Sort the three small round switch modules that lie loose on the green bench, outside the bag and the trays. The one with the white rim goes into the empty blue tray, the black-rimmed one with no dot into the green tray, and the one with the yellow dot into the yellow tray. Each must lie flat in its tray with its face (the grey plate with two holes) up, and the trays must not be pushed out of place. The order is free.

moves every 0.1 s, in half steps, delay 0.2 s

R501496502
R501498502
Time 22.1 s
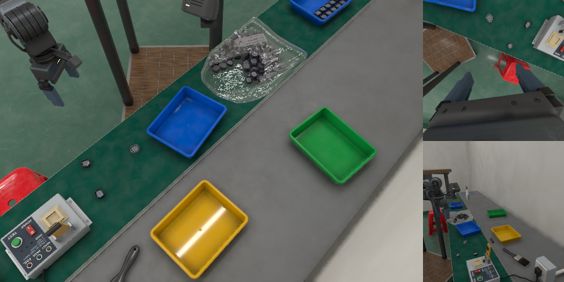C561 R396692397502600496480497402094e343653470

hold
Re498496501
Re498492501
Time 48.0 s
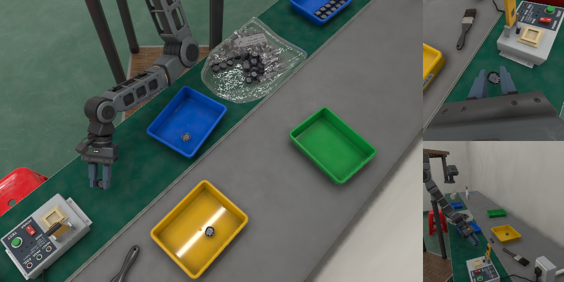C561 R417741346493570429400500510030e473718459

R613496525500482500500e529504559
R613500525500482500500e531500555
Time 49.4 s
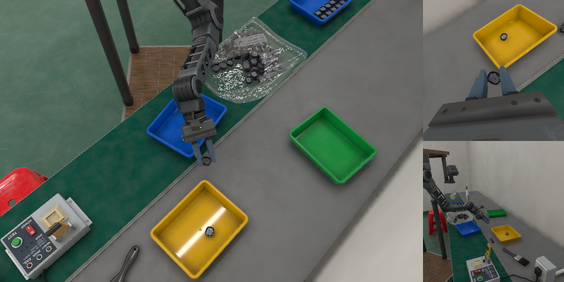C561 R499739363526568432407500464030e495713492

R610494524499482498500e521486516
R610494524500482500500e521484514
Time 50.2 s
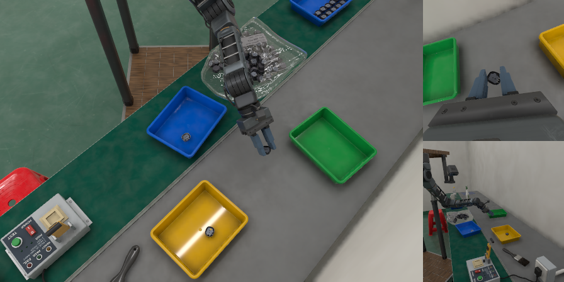C561 R547739373543568441419500442030e504705496

R609494523499482498500e528474490
R610494524500482500500e528474487
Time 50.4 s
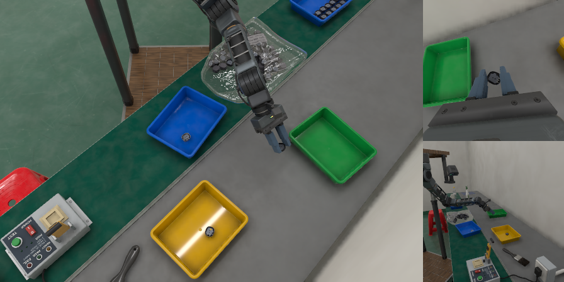C561 R559739376547568443423500436030e507703496

R610494524500482500500e530472483
R609496523497482500500e531470480
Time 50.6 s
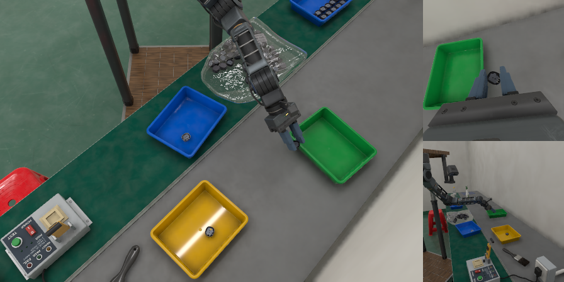C561 R573739379551568447428500430030e510700495

R610496524499482498500e531468478
R605500525499482498500e529470472
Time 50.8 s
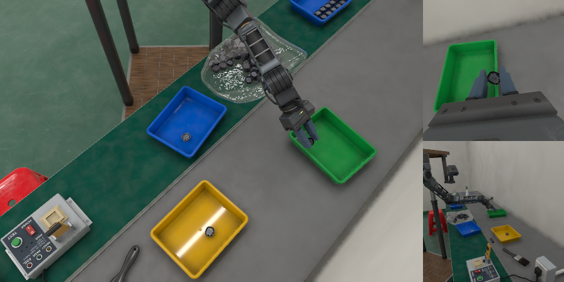C561 R582739381554567450432500427030e514697493

R592520521499482498500e521478465
R576540518499484498500e510486458
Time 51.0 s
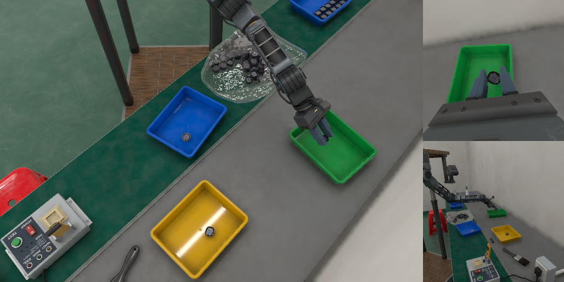C561 R594740383557567453437500422030e517694490

R550552511500488500500e500496459
R529550507500490500500
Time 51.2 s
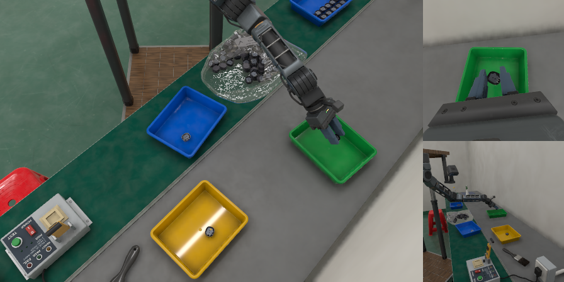C561 R602744385560567457442500419030e519692486

R512540506499492498500
R504526505499494498500
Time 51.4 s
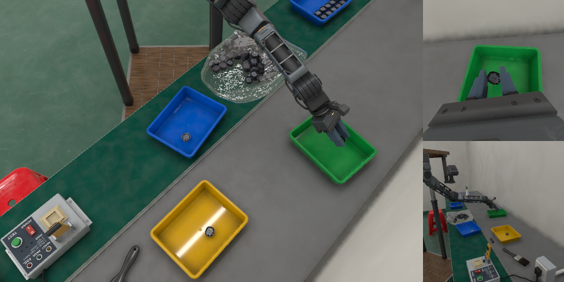C561 R607751386562567459445500416030e518692482

R500512503
hold
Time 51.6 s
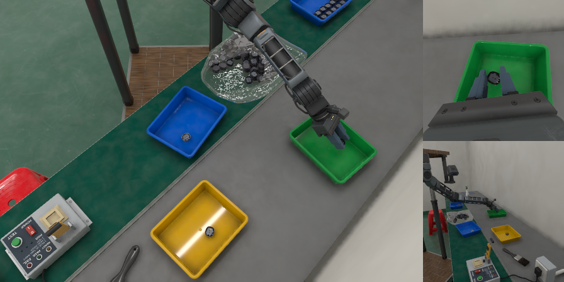C561 R607753386563567460447500415030e518692480

hold
hold
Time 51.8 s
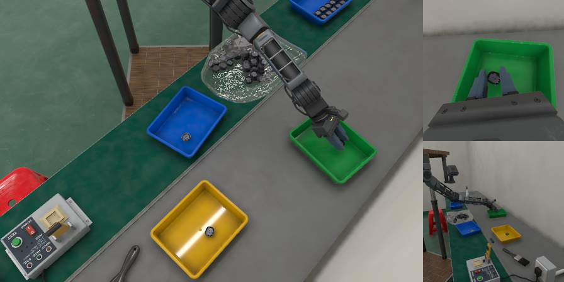C561 R607754386563567460447500415030e517692480

hold
hold
R497494500
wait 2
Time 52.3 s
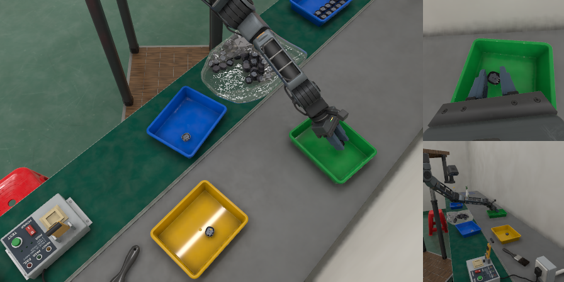C561 R607754386563567460447500415030e517692480

hold
R497512503
R498526501
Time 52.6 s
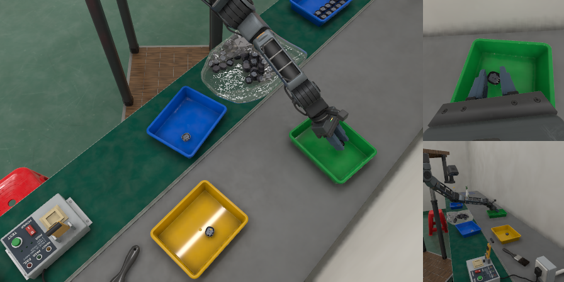C561 R607754386563567460447500415030e517692480

R498530501
R500522503
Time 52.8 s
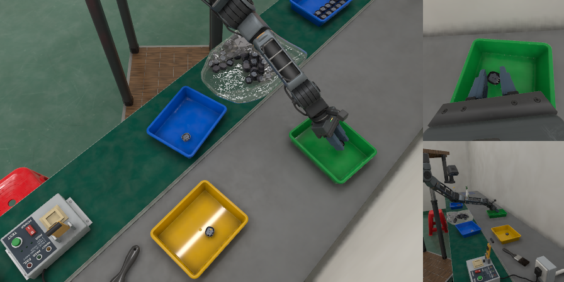C561 R607757386563567460447500415030e517693478

R497514503
R497506503500500500514
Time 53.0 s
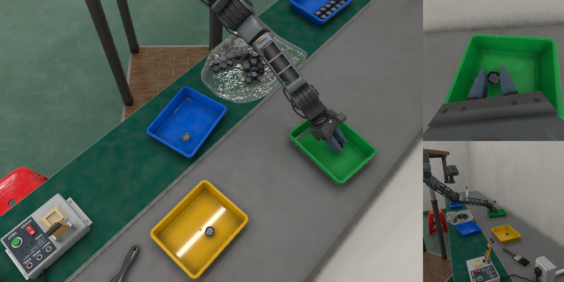C561 R607760386563567460447500415030e517693477

R498500501
hold
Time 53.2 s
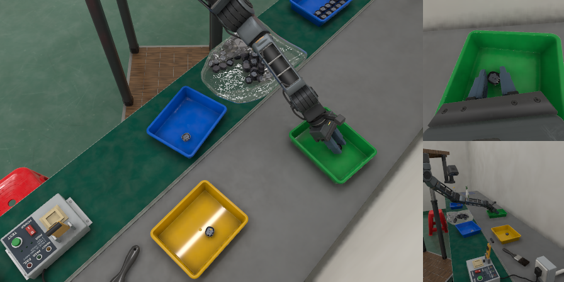C561 R607761386563567460447500415030e516693477

hold
hold
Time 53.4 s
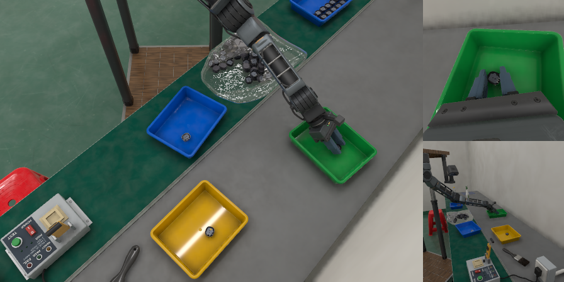C561 R607761386563567460447500415030e517693476

hold
hold
hold
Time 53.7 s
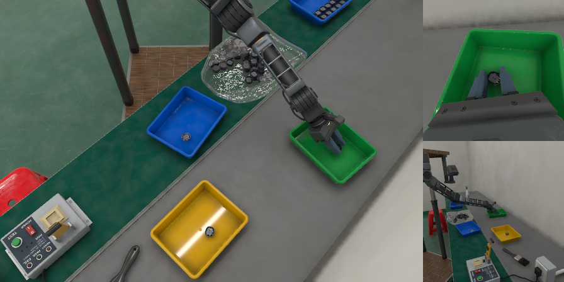C561 R607761386563567460447500415030e517693476

hold
hold
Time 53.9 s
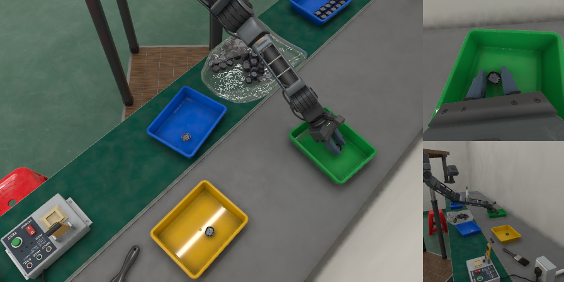C561 R607761386563567460447500415043e517693476

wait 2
R495480504e498504507
R492460506500500500540e499504521
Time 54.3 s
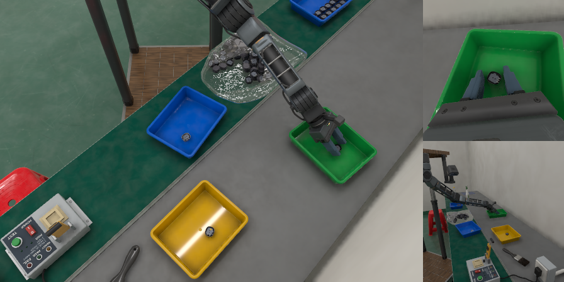C561 R607761386563567460447500415044e517693476

R488438510500500500540e503504536
R482424512502500499540e505502545
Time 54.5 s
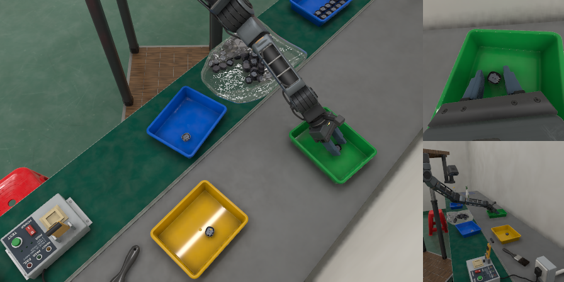C561 R606758387563567460447500415044e516693479

R472416520500500500540e500504551
R465418523500500500540e496506552
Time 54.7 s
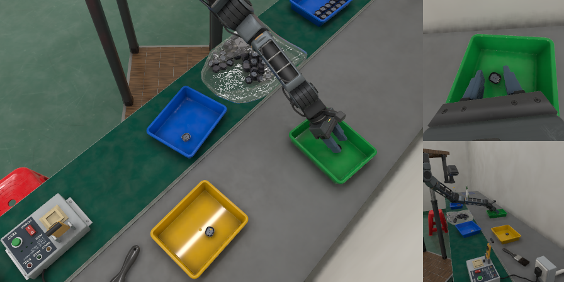C561 R604751388563567461447500415044e517694483

R462432526500500500540e492510548
R462448526500500500537e489512540
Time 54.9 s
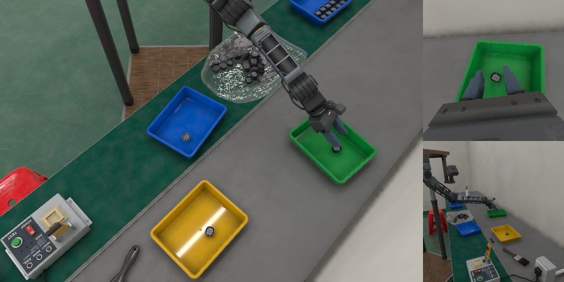C561 R601742390563567460447500415057e516695489

R469464522
R477476516
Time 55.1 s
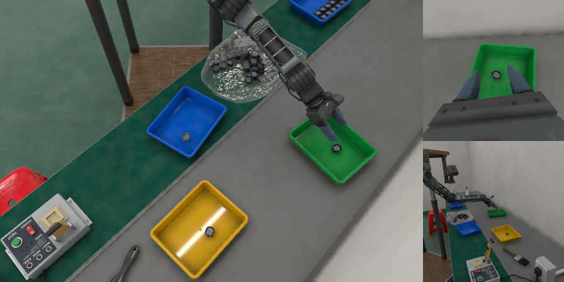C561 R597737392563567460447500415075e515696494

R486488509
hold
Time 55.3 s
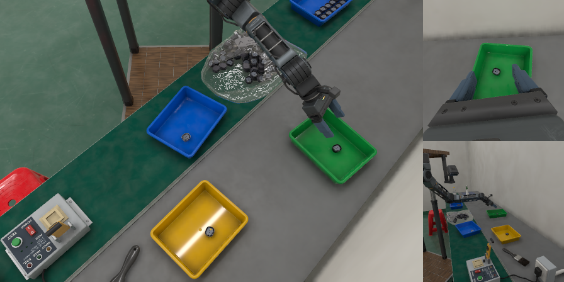C561 R595735394563567460447500415088e514697496

hold
hold
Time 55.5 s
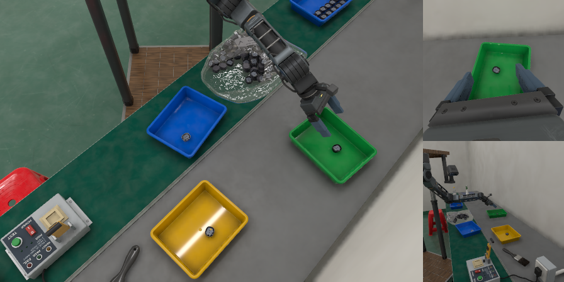C561 R594734394563567460447500415094e514697496

hold
hold
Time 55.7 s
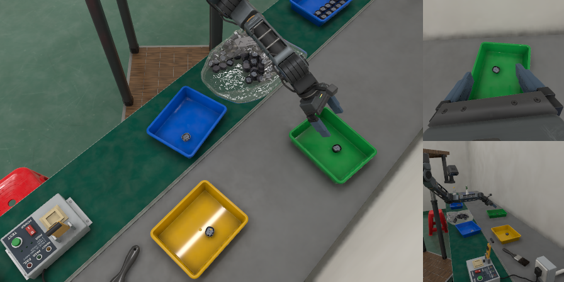C561 R594734394563567460447500415094e514697496

hold
hold
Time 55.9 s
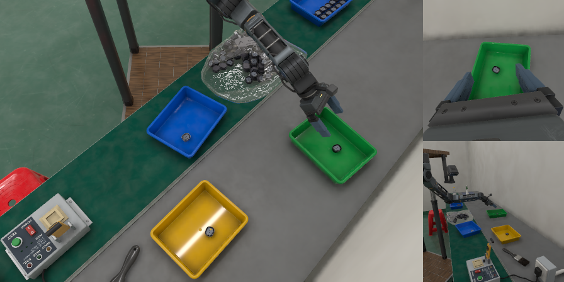C561 R594734394563567460447500415094e514697496

hold
hold
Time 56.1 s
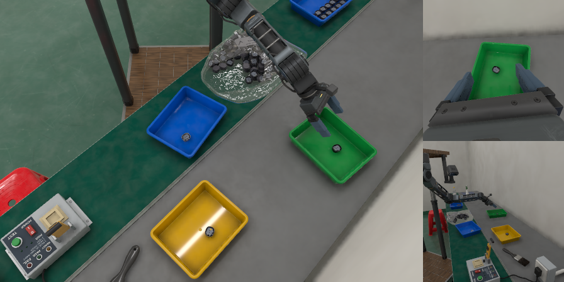C561 R594734394563567460447500415094e514697496

hold
hold
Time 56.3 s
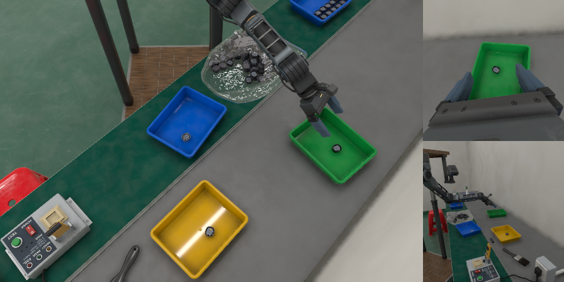C561 R594734394563567460447500415094e514697496

done
